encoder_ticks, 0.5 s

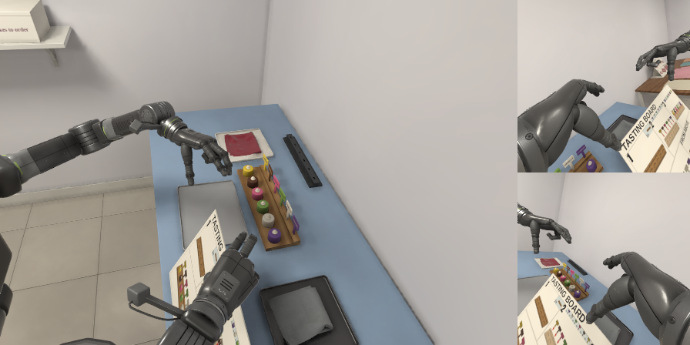R joints 74 44 -39 90 96 -54 3, 577 -140 1205, 21 64 -74, 70 44 57, 96, tips 15 -12 123, 24 106 124, 6 106 126, -10 40 66, -21 39 59. L joints 80 47 -51 91 99 -46 6, 577 120 1204, 21 -64 -74, -70 43 -57, 96, tips 15 12 123, 24 -106 124, 7 -106 126, -10 -40 66, -21 -39 60. Torso joints 292. Base. Camera 493 -505 1770, 25 71 -66, 96 -27 7
2891,2553,1600,3073,3142,1437,2083,96,15,-12,123,24,106,124,6,106,126,-10,40,66,-21,39,59,2961,2578,1471,3088,3172,1521,2113,96,15,12,123,24,-106,124,7,-106,126,-10,-40,66,-21,-39,60,292,0,0,2048

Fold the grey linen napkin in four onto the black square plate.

2891,2549,1599,3065,3142,1437,2078,96,15,-12,124,24,105,125,6,106,126,-10,40,66,-21,39,59,2961,2573,1471,3080,3173,1520,2108,96,15,12,123,24,-106,125,6,-106,125,-10,-40,65,-21,-39,60,292,-125,51,2047
